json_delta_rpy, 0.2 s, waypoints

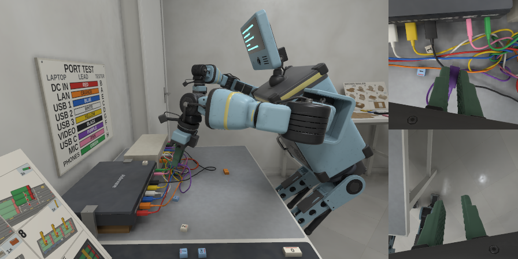R 511 -260 207, 3 1 -100, 35 -94 0, 23. L 593 358 110, 32 -9 -94, -30 -95 -1, 12. Base. Camera 513 1049 398, 2 -97 -25, -100 -2 -3

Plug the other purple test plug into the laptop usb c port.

{"right": {"position": {"x": -0.1, "y": -0.3, "z": 0.6}, "rotation": {"roll": 0.0, "pitch": -0.4, "yaw": -0.2}}, "left": {"position": {"x": 21.5, "y": -2.4, "z": -13.1}, "rotation": {"roll": 0.0, "pitch": -0.2, "yaw": 13.7}, "grip": 0.00}, "base": {"forward": 0.1, "left": -0.4, "turn_left": 0.0}}
